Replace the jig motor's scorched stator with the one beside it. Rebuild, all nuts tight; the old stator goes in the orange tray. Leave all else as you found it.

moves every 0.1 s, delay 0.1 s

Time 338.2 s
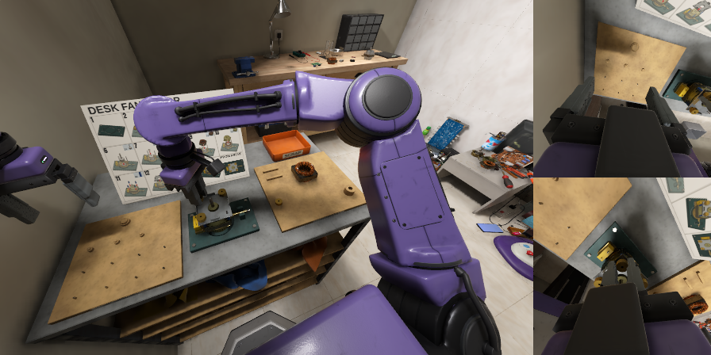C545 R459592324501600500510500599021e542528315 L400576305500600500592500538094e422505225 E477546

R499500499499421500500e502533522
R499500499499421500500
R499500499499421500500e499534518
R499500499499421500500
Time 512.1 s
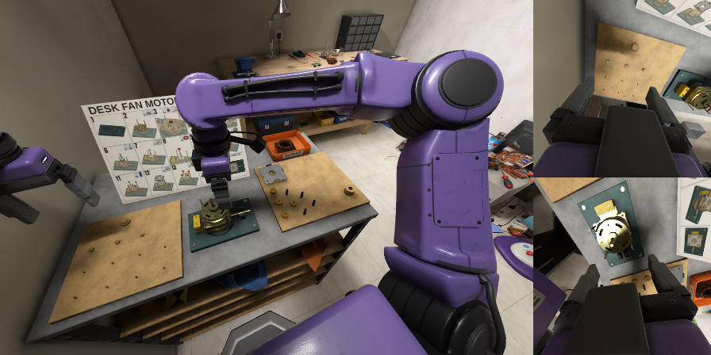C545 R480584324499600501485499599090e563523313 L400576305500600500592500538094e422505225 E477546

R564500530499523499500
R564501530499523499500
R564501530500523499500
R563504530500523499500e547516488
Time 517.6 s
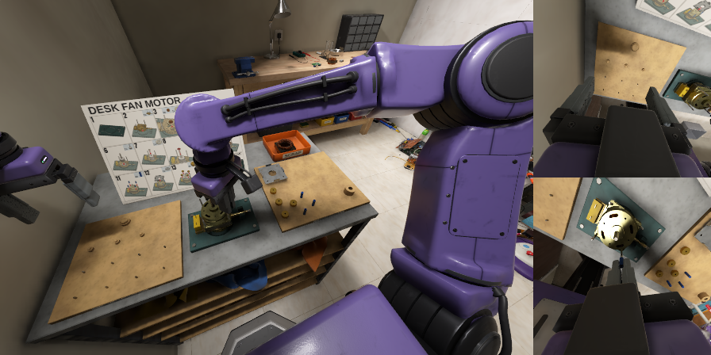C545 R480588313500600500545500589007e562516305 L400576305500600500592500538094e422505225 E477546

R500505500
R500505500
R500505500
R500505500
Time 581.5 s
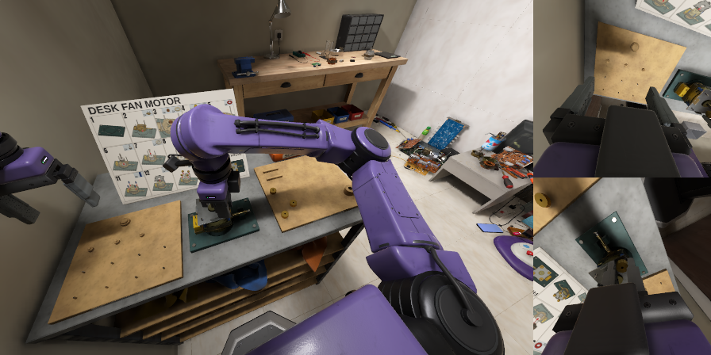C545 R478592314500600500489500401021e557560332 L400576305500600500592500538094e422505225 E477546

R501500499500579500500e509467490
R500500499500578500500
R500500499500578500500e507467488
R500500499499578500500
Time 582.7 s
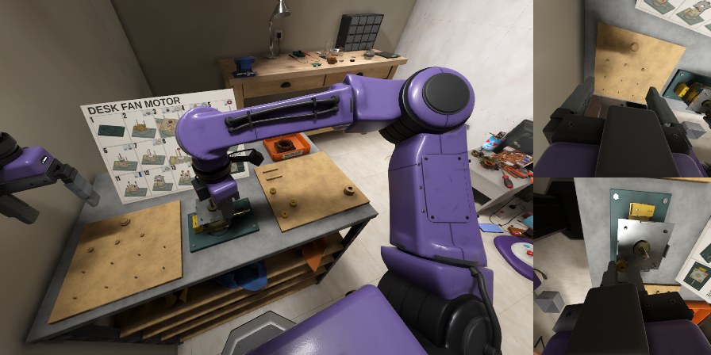C545 R478592314500600500454500589021e561529317 L400576305500600500592500539094e422505225 E477546

R499500499500579500500
R499500499500579500500e492470468
R499500499500578500500
R499500499500578500500
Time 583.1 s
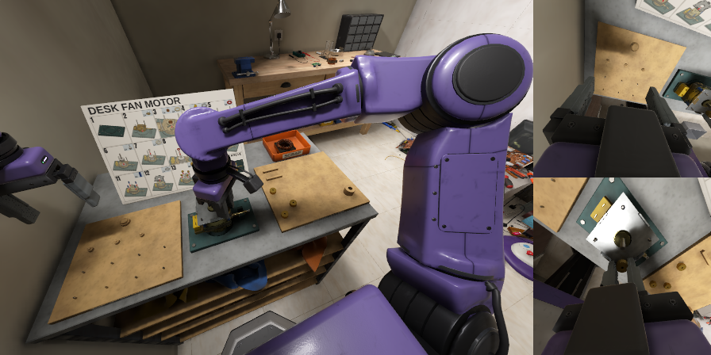C545 R478592314500600500537500593021e560519308 L400576305500600500592500538094e422505225 E477546

R499500499500578500500e486474462
R499500500500578500500
R499500500500578500500e486482467
R499499500500578500500e491489478
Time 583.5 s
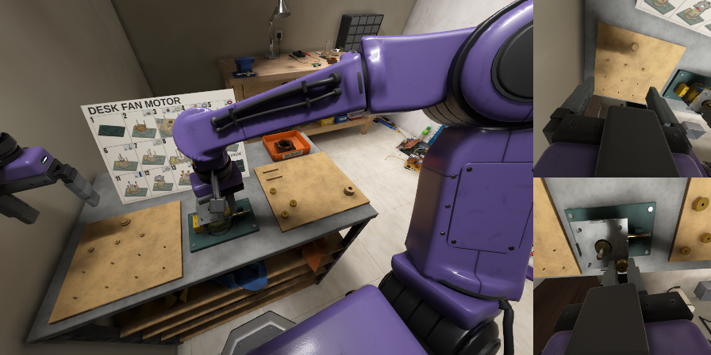C545 R478592314500600499594500534021e556511297 L400576305500600500592500538094e422505225 E477546

R499499500501578500500e496495490
R500500500501578500500e497497493
R500500500500578499500e492494484
R500500500500578499500
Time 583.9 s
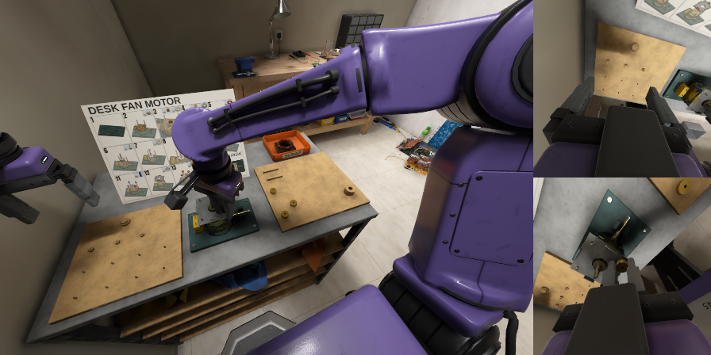C545 R478592314500600500592500461021e553508291 L400576305500600500592500538094e422505225 E477546

R500500500500579499500e479488461
R500500500500575499500
R500499500500555500500
hold
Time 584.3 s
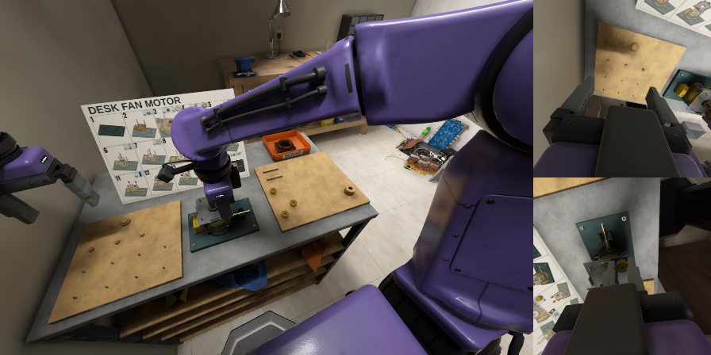C545 R478592314500600499523499403021e548505282 L400576305500600500592500539094e422505225 E477546

R501499499501513500500
hold
hold
hold
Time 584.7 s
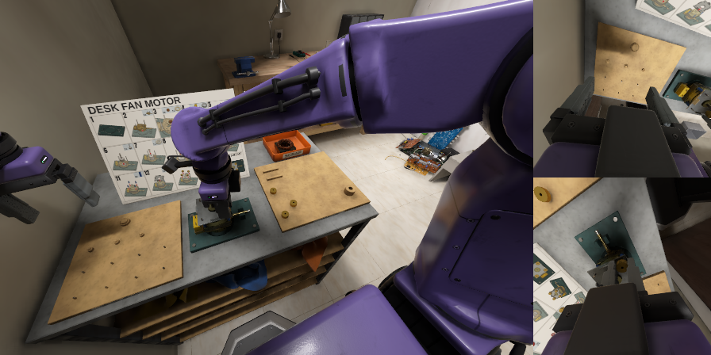C545 R478592314500600500505500400021e546504277 L400576305500600500592500538094e423505225 E477546

R500499500500494500511
R500499500500486500500
R500500500500466500500
R500500500500448500500
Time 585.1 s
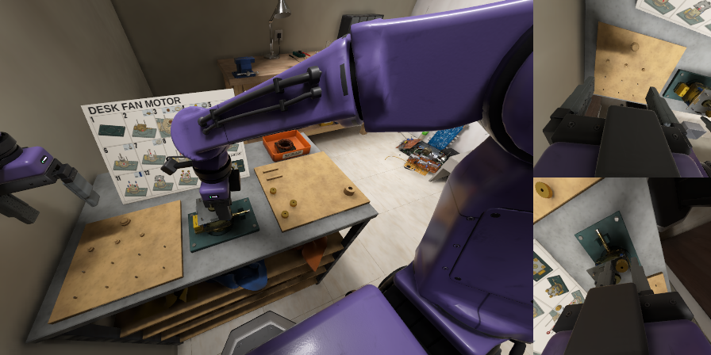C545 R478592314500600500510500400032e546504278 L400576305500600500592500538094e422505226 E477546

R500500500500434500500
R501500500500427500500e521513540
R501500500500425500500
R500500500500424500500e520519544
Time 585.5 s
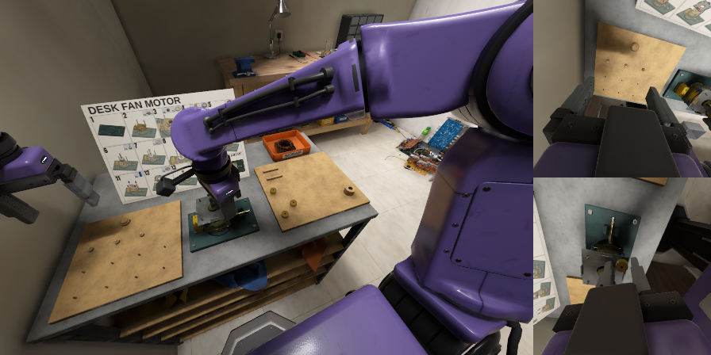C545 R478592314500600500573500432032e551506286 L400576305500600500592500538094e422505225 E477546

R500500501500424500500
R500500501500424500500e516524541
R500500501500424500500
R500500500500424501500e512528536
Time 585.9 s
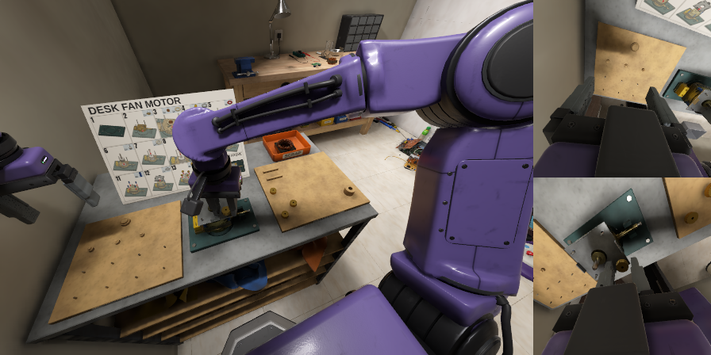C545 R478592314500600500600500509032e557512300 L400576305500600500592500538094e422505225 E477546

R500500500500424501500
R500500500500424500500e509531533
R500500501500425500500
R500500501500425500500e504532529
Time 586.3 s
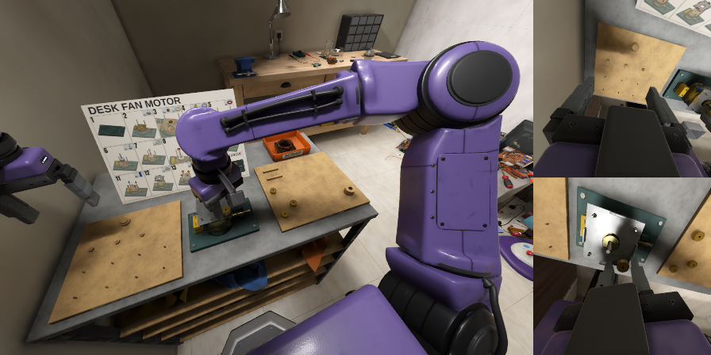C545 R478592314500600500561500580032e560521310 L400576305500600500592500538094e422505225 E477546

R500500501500424500500
R500500500500424500500e501532524
R500500500500424500500
R500500500500424500500e499533521
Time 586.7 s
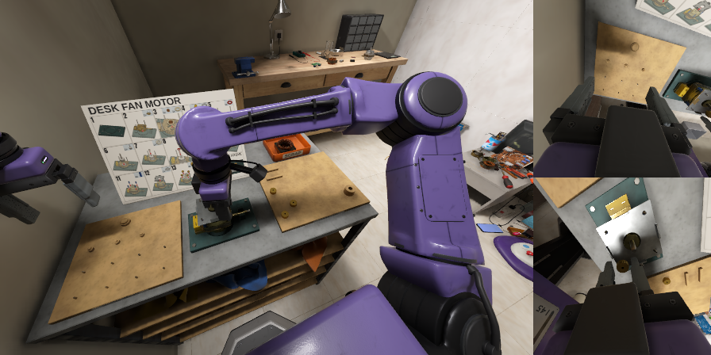C545 R478592314500600500482500598032e562531319 L400576305500600500592500538094e422505225 E477546

R500500500500424500500
R500500500500424500500e497534518
R500500500500424500500
R500500500500428500500e495532514
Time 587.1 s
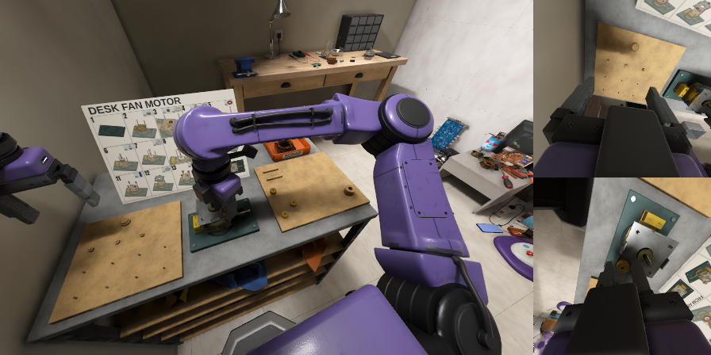C545 R478592314500600500415500553032e561541325 L400576305500600500592500538094e422505225 E477546

R500500500500447500500
hold
R500500500500487500500
hold
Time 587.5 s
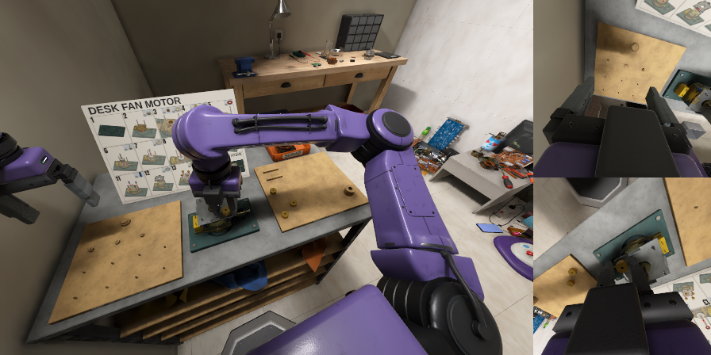C545 R478592314500600500400500501032e560549329 L400576305500600500592500538094e422505225 E477546

hold
hold
R500500500500500500469
hold
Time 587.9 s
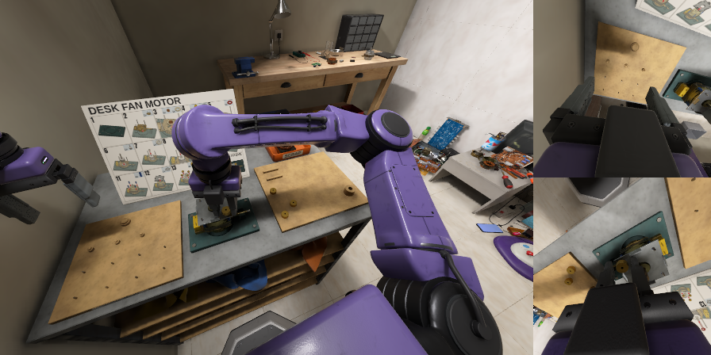C545 R478592314500600500400500499031e560549329 L400576305500600500592500538094e422505225 E477546

hold
hold
R500500500500504500500
R500500500500524500500
R500500500500546500500e503481492
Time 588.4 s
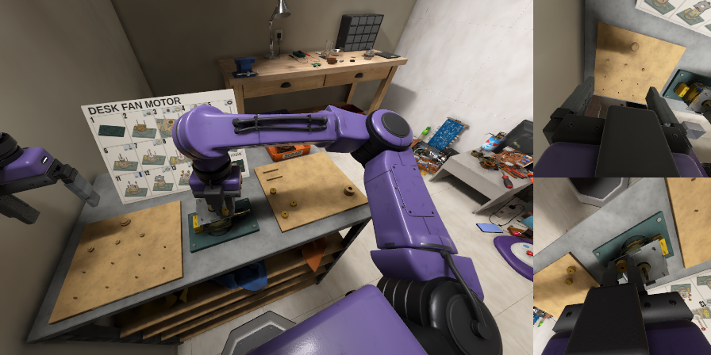C545 R478592314500600500400500499020e560549329 L400576305500600500592500538094e422505225 E477546

R500500500500564500500
R500500500500572500500e504471486
R500500499500575500500
R500500499500577499500e502468482
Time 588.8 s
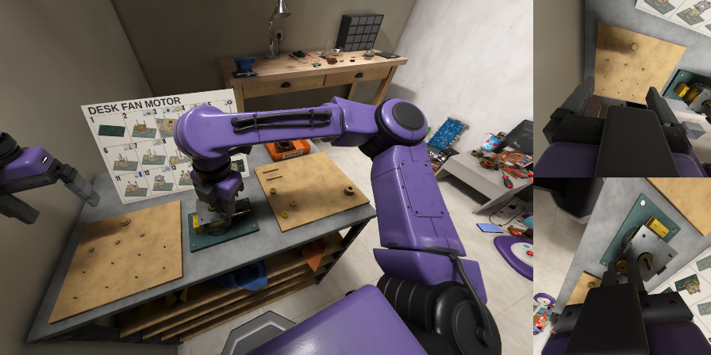C545 R478592314500600500416500554020e561542326 L400576305500600500592500538094e422505225 E477546

R500500499500577499500
R500500499500577499500e499469479
R500500499500577500500
R500500499500577500500e497469475
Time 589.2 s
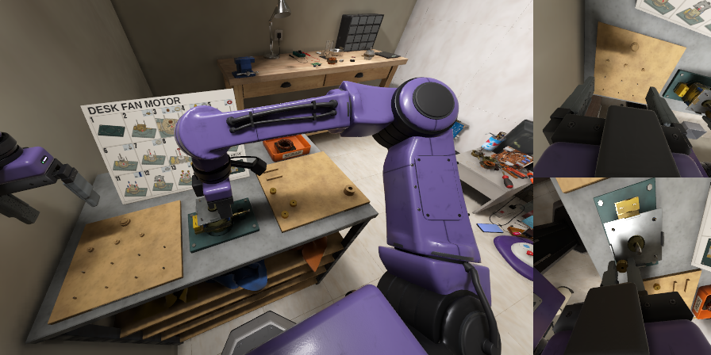C545 R478592314500600500473500596020e562532320 L400576305500600500592500538094e422505225 E477546

R500500499500577500500
R500500499500577500500e494470472
R500500499500577500500
R500500499500577500500e491472468
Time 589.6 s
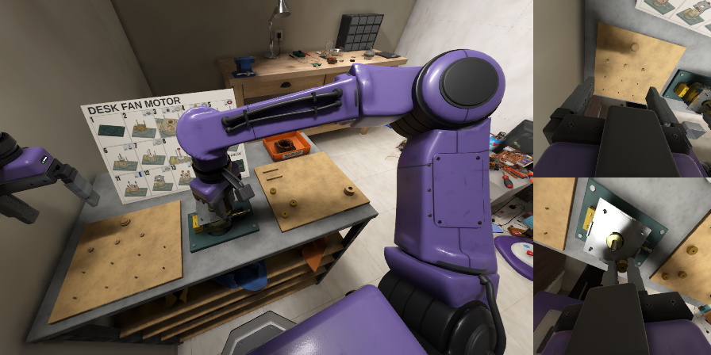C545 R478592314500600500562500578020e561522311 L400576305500600500592500539094e422505225 E477546

R500500499500577500500
R500500499500577500500e487474463
R500500499500577500500
R500500499500574500500e483479462
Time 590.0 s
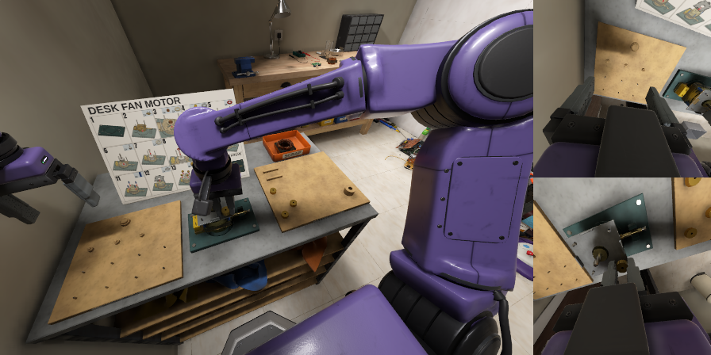C545 R478592314500600500600500507020e557513301 L400576305500600500592500538094e422505225 E477546

R500500499500554500500
R500500499500532500500
hold
hold
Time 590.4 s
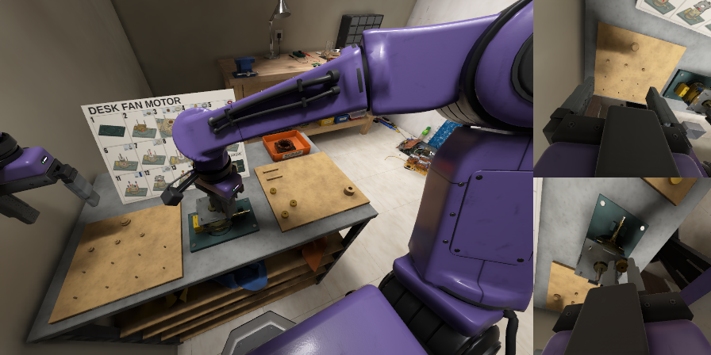C545 R478592314500600500586500448021e554508291 L400576305500600500592500538094e422505226 E477546

hold
hold
R500500500500507500500
R500500500500512500500
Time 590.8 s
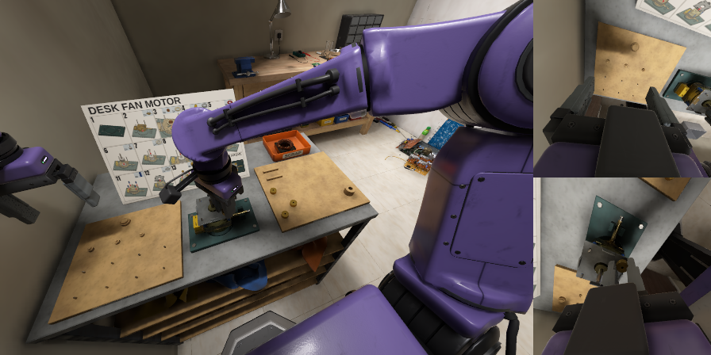C545 R478592314500600500582500442021e553508291 L400576305500600500592500538094e422505225 E477546

R500500500500517500500
R500500500500519500500
R500500500500519500500
R500500500500518500500
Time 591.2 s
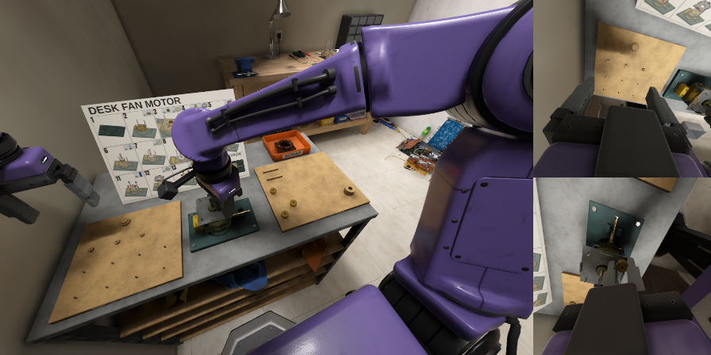C545 R478592314500600500571500430021e552507288 L400576305500600500592500538094e422505225 E477546

R500500500500514500500
hold
hold
hold
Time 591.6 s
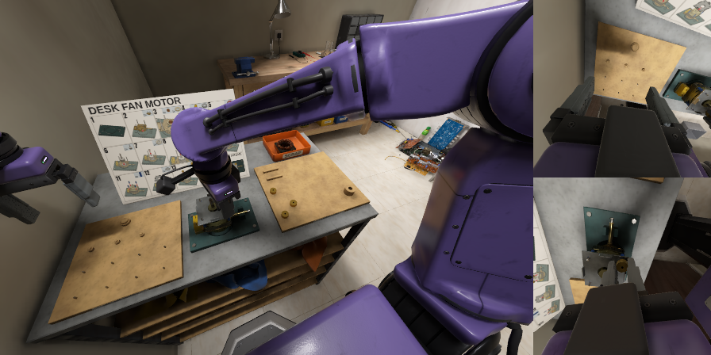C545 R478592314500600500561500421021e550506286 L400576305500600500592500538094e422505225 E477546

hold
R500500500500501500510
hold
hold
